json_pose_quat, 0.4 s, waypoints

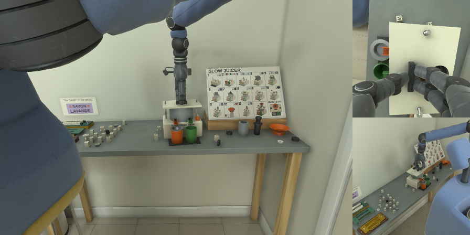R 785 -250 197, 8 3 -100, 95 30 9, 6, tips 0 -15 176, 15 14 178, -15 14 178. Base. Camera -116 -451 426, 91 24 -33, 24 -97 -4
{"arm": {"position": [0.785, -0.250, 0.197], "rotation": [0.026, 0.590, 0.806, 0.036], "gripper": 0.006, "thumb": [0.000, -0.015, 0.176], "index": [0.015, 0.014, 0.178], "middle": [-0.015, 0.014, 0.178]}, "base": [0.000, 0.000, 0.000]}

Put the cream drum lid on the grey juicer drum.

{"arm": {"position": [0.785, -0.250, 0.198], "rotation": [0.027, 0.590, 0.806, 0.036], "gripper": 0.012, "thumb": [0.000, -0.017, 0.176], "index": [0.015, 0.016, 0.178], "middle": [-0.015, 0.017, 0.178]}}
